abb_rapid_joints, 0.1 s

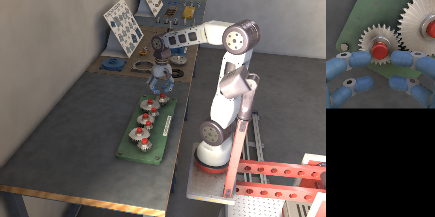R joints 30 -10 124 0 66 -65, 603 -161 73, 0 0 -100, 82 57 0, 22, tips 19 -18 131, 18 20 131, -18 18 131, -18 -18 131. Torso joints 185. Base. Camera 403 1109 826, 12 -82 -55, -99 -17 3
MoveAbsJ [29.8,-9.9,123.8,0.3,66.2,-64.8], vmax, fine, tool0;
g_MoveTo 22.4;
Set_thumb [18.6,-18.5,130.8];
Set_index [18.4,19.9,130.5];
Set_middle [-18.4,18.5,131.0];
Set_ring [-18.4,-18.1,130.5];
Set_torso [184.7];
Set_base [0.0,0.0,0.0];

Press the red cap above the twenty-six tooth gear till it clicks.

MoveAbsJ [29.4,-9.7,123.7,0.3,66.0,-71.0], vmax, fine, tool0;
g_MoveTo 15.9;
Set_thumb [18.6,-16.2,130.8];
Set_index [18.4,14.9,130.5];
Set_middle [-18.4,12.5,131.0];
Set_ring [-18.4,-13.2,130.5];
Set_base [0.0,-0.1,0.0];
